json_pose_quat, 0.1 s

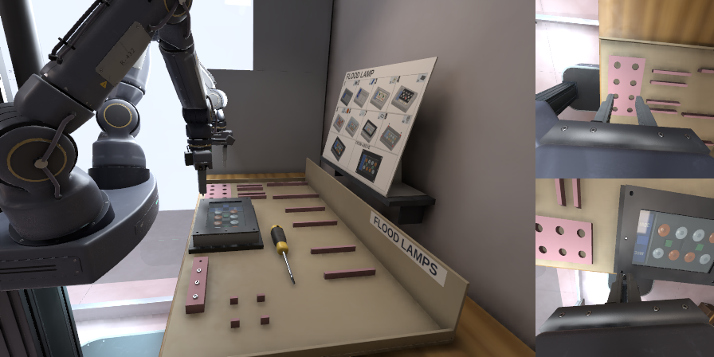R 299 109 91, 0 -1 -100, 21 -98 1, 7. L 341 293 119, -1 0 -100, 100 0 -1, 38. Base. Camera 369 -672 365, 15 94 -30, 99 -15 2
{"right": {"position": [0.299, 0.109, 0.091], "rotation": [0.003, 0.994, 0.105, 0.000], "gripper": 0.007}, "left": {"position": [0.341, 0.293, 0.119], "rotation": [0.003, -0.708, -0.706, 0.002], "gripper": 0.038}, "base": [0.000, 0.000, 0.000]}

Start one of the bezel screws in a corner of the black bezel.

{"right": {"position": [0.299, 0.114, 0.084], "rotation": [0.000, 0.995, 0.100, -0.002], "gripper": 0.000}}
